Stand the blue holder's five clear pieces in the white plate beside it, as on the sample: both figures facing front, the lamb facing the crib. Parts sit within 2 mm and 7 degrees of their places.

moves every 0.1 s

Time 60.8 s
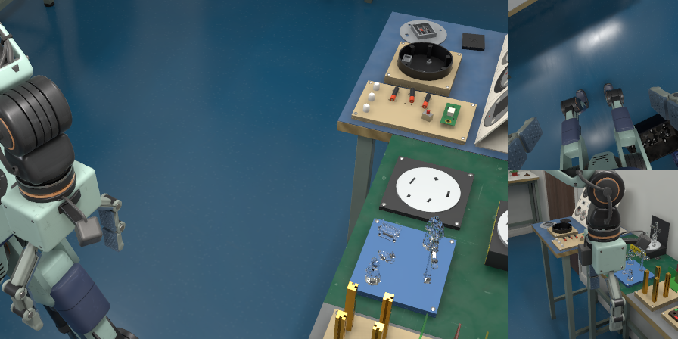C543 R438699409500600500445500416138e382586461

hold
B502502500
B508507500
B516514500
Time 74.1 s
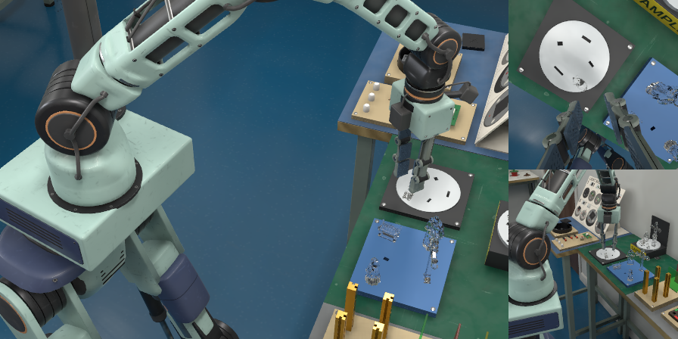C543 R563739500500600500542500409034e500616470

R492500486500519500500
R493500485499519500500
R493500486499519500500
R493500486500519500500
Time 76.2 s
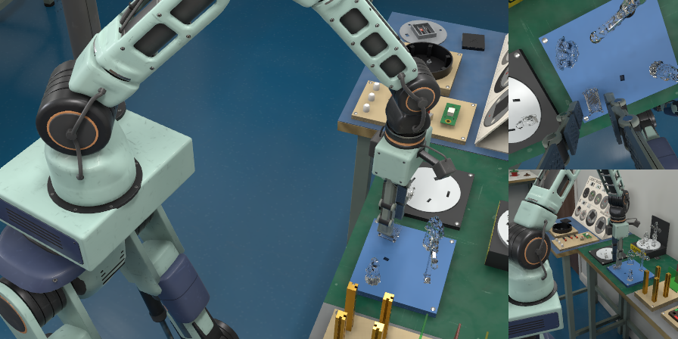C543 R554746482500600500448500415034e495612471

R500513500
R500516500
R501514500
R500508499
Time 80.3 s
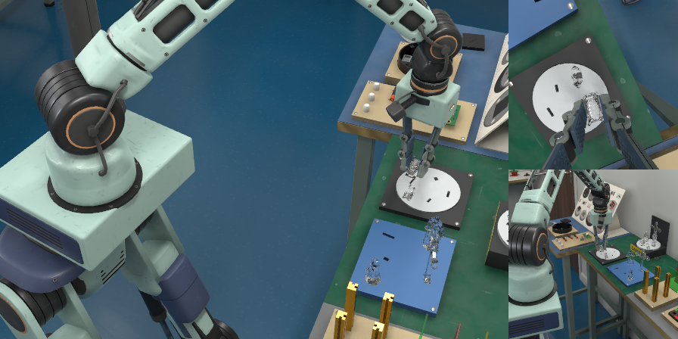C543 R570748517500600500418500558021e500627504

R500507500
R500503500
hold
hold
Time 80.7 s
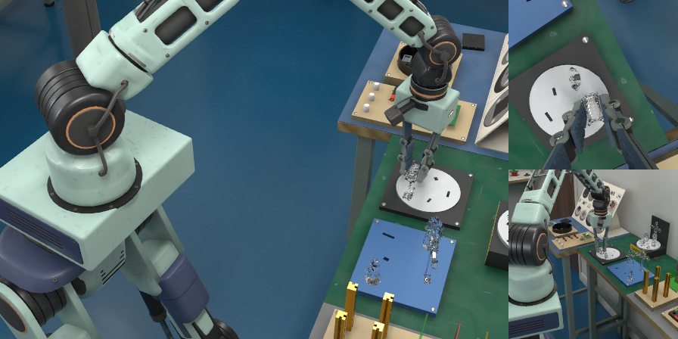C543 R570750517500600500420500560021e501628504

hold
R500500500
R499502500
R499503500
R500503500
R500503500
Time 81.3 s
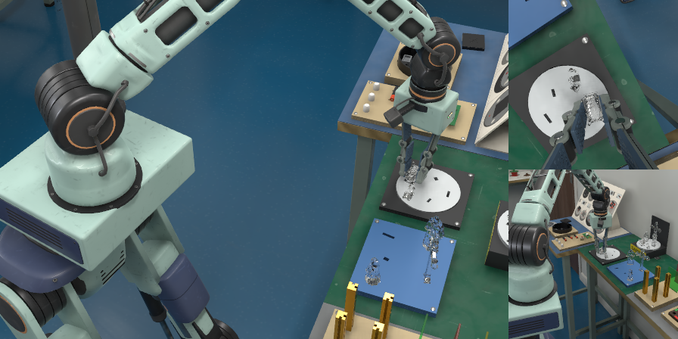C543 R569751517500600500420500560021e501628504

R500504500
R500504500
R500503500
R500502500
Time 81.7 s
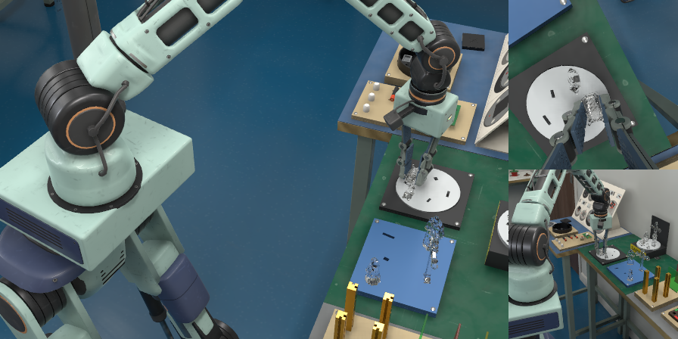C543 R569753517500600500420500560021e502629504

hold
hold
R500501500500500500510
hold
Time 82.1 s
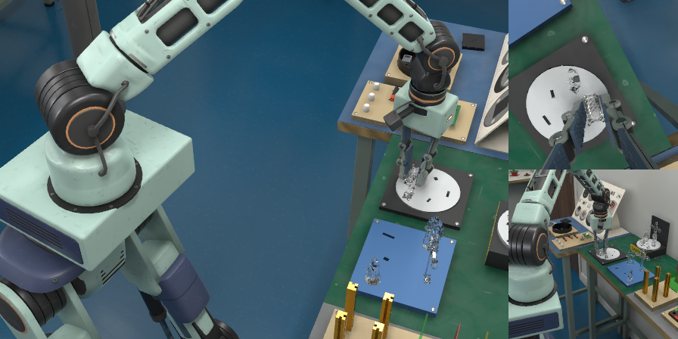C543 R570753517500600500420500560027e502629504

hold
hold
R500497500
R500493500500499500500
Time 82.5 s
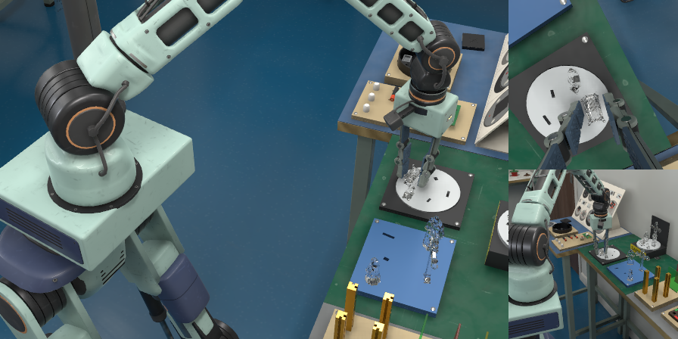C543 R570752517500600500420500559031e501629504

R499484497500496500500
R497471493500490500500
R494464486500485500505
R490466476500482500500
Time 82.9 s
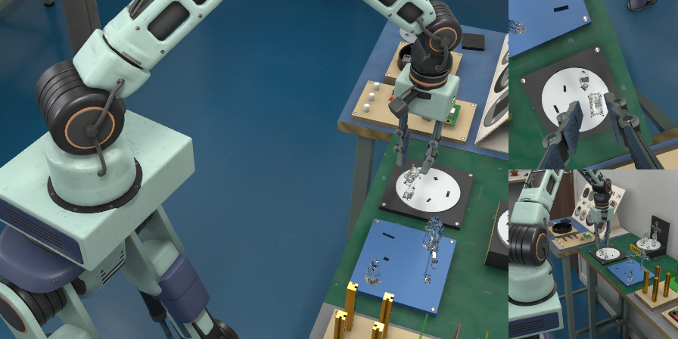C543 R567740513501600500410500545037e497621500

R486477467500482500500
R483489459500481501500
R480497454500480501500
R480500451499481501500
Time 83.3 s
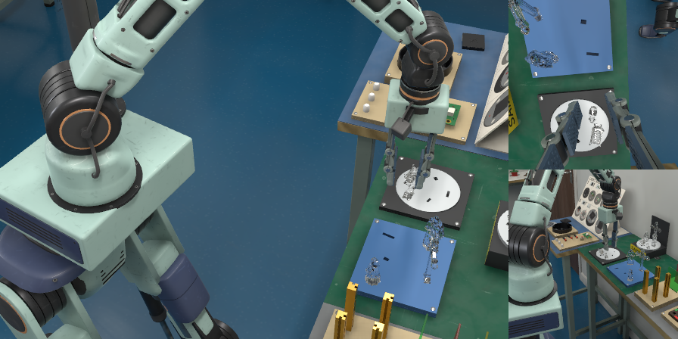C543 R560735494500600501401500517036e492611489

R479500452499481501500
R479500451500481501500
R480500451500481500500
R480500452500481500500
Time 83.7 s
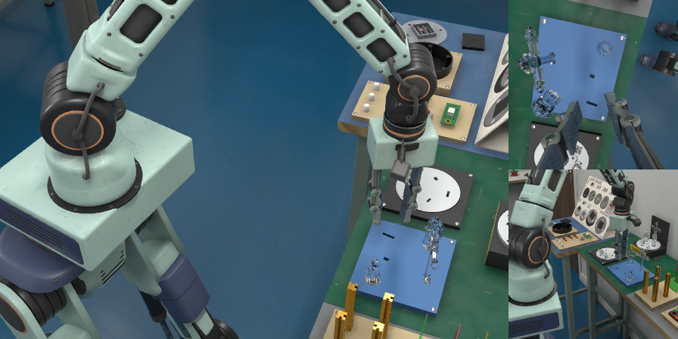C543 R551735473501600501401501487036e488605476

R481500458500481501500
R485500465499480501500
R489501474499481500500
R493501483499484500500
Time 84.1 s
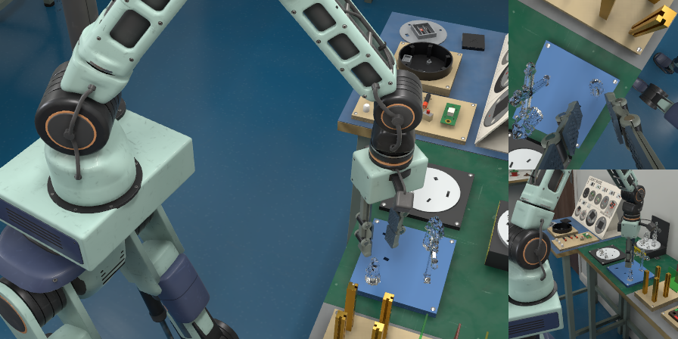C543 R545736459501600500408501460036e484602467

R496502490500488501500
R498506497500494501500
R500508499
R500506500
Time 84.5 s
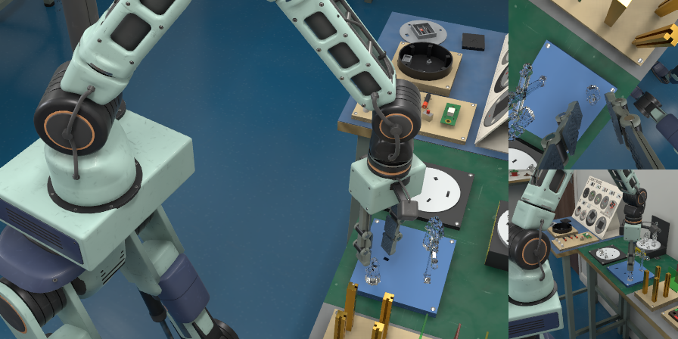C543 R544738457500600500412500452037e485603465

R500503500
hold
hold
hold
R500505500
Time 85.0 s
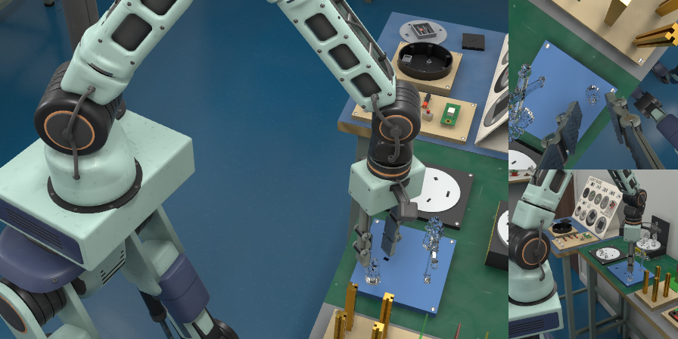C543 R544738457500600500412500453036e486604465

R500511500
R501518500
R501521500
R500519500
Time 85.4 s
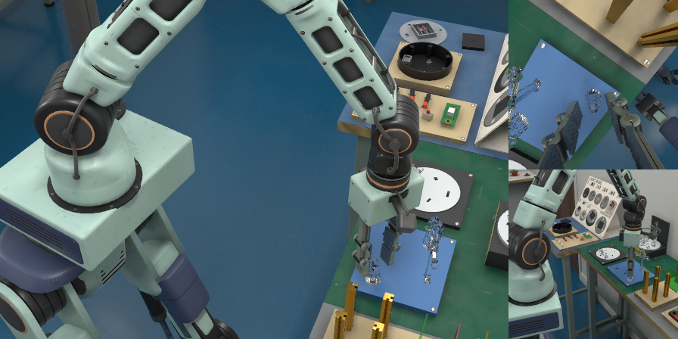C543 R544746457500600500412500453037e490607464

R500513500
R500506500
R500501500
hold
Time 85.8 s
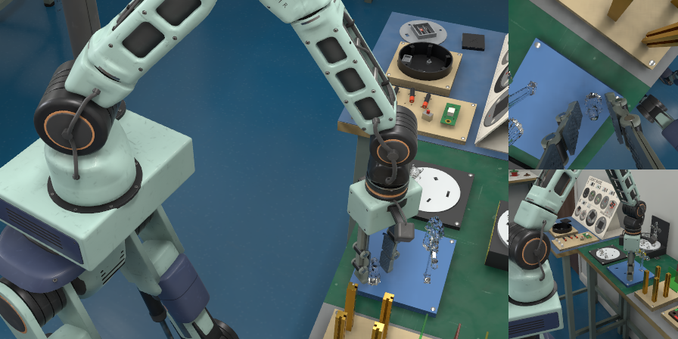C543 R544749457500600500412500453036e492609464

hold
R500500500500500500464
hold
hold
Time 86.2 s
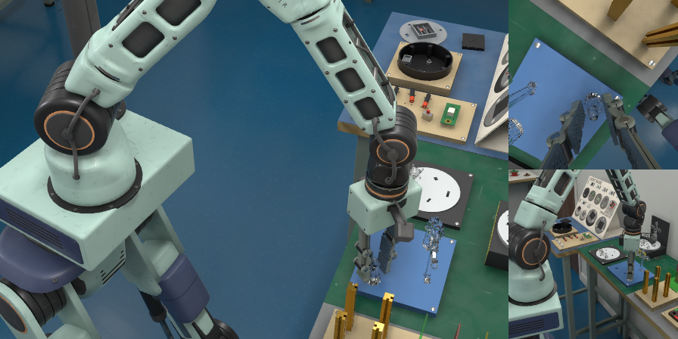C543 R544749457500600500412500453024e492609464

hold
hold
hold
R500499500
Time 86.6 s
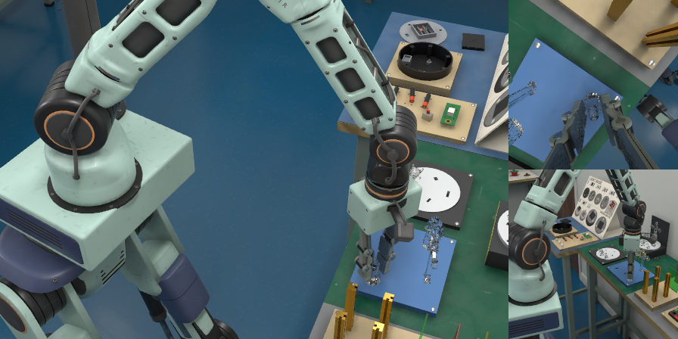C543 R544749457500600500412500453022e492609464

R500495500
R500490500500499500500
R500483501500496500500
R502479503500493500500
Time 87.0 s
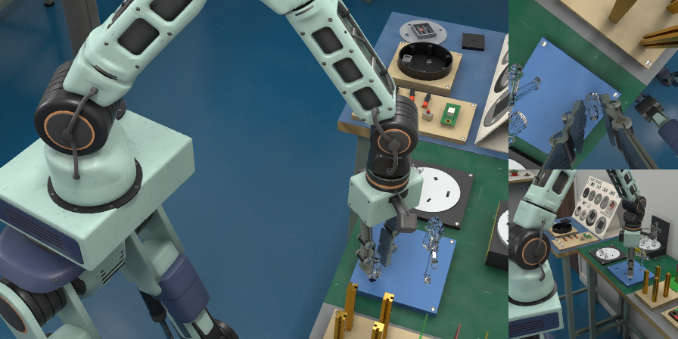C543 R544743457500600500414500449022e489606464

R506485509500488500500
R510493516500483500500
R514498524500481500500
R519500532500481500500
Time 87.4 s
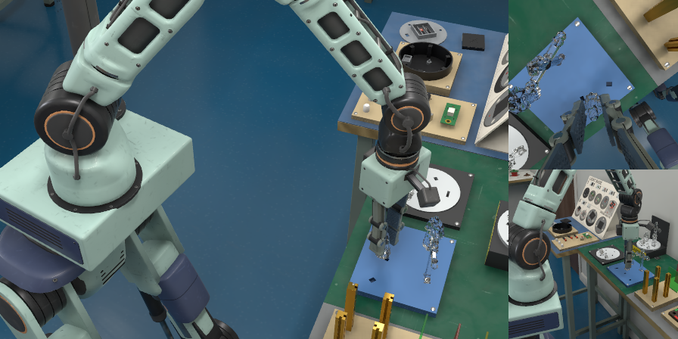C543 R549740466500600500430500429022e489606466

R523501538500481500500
R525500541500481500500
R525500542500481500500
R525500542501481499500
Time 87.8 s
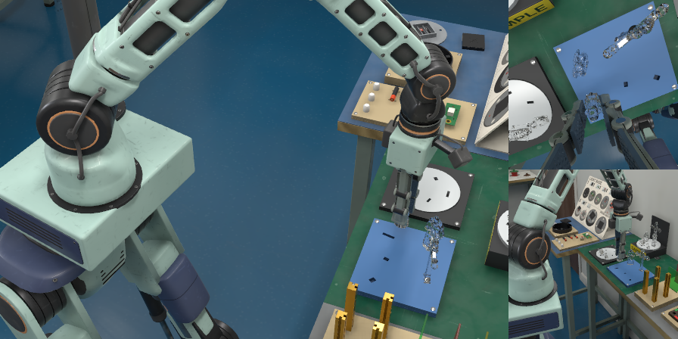C543 R560740484500600500453500412022e495611472

R526500543501480499500
R526500543500480499500e517519511
R526500542500481499500e517521512
R526500541501481500500
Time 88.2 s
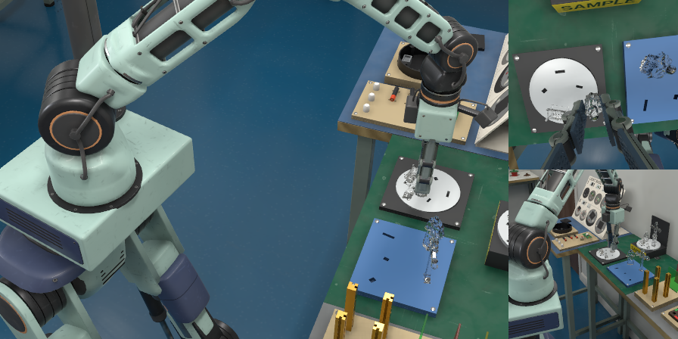C543 R572740503500600500482500402022e502620477

R523500539501481500500
R520501534500482499500
R516503527500481499500
R512506519500481499500
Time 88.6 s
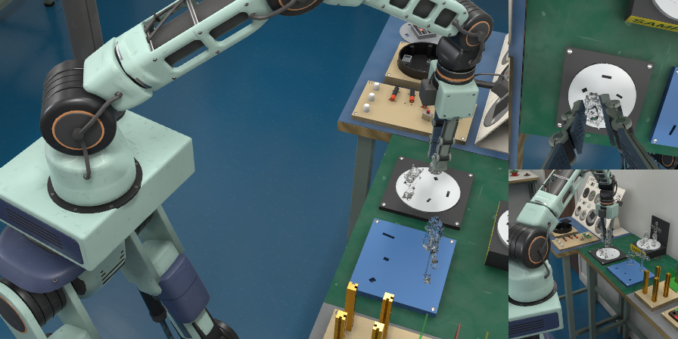C543 R580741516500600500511500401022e508630484

R507511511501485500500
R503514505501491500500
R501513501501496499500
R500508500
